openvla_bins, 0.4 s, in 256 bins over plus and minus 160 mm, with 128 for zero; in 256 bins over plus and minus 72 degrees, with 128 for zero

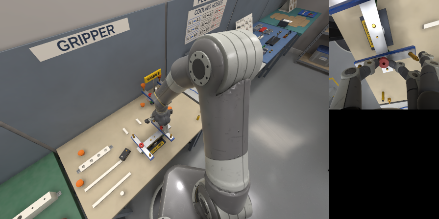R -16 112 842, 0 60 80, -42 -73 54, 22, tips 0 -24 176, 30 100 175, 0 21 177, -30 99 175. Base. Camera 1725, 0 -59 -80

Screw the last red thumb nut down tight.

129 128 129 128 178 196 11 128 128 128 128 127 128 128 128 128 128 126 129 128 128 128
